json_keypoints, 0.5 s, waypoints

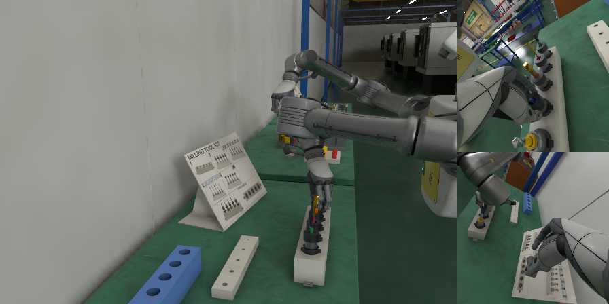R 587 -389 354, 0 0 -100, 40 92 0, 8, tips 17 34 123, 18 68 124, 7 47 80, -11 43 71. L 428 -87 129, 0 -1 -100, 49 -87 0, 37, tips 14 -24 134, 26 -78 136, 6 -78 136, -11 -45 61. Base. Camera 341 1155 627, 29 -92 -25, -96 -29 -2
{"right": {"points": [586.6, -388.8, 474.4, 581.1, -401.4, 354.4, 592.2, -375.9, 354.4], "thumb": [16.8, 33.5, 122.6], "index": [18.2, 68.3, 124.0], "middle": [7.2, 46.8, 80.0], "ring": [-10.5, 43.2, 71.0]}, "left": {"points": [428.8, -86.3, 248.9, 442.5, -111.9, 129.1, 414.4, -62.5, 128.8], "thumb": [14.3, -24.4, 134.4], "index": [25.8, -77.5, 135.5], "middle": [6.1, -77.6, 135.5], "ring": [-10.7, -44.9, 60.7]}, "base": [0.0, 0.0, 0.000]}

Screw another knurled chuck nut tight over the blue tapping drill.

{"right": {"points": [587.5, -388.3, 474.1, 582.0, -400.8, 354.1, 593.1, -375.2, 354.1], "thumb": [17.3, 33.4, 122.6], "index": [17.6, 68.5, 123.9], "middle": [7.1, 46.9, 79.9], "ring": [-10.5, 43.3, 70.8]}, "left": {"points": [428.5, -86.8, 248.6, 460.3, -88.6, 128.6, 397.2, -83.7, 128.5], "thumb": [14.1, -21.9, 134.2], "index": [25.8, -80.6, 135.5], "middle": [6.2, -80.8, 135.3], "ring": [-10.8, -44.4, 61.2]}, "base": [0.1, 0.0, 0.000]}
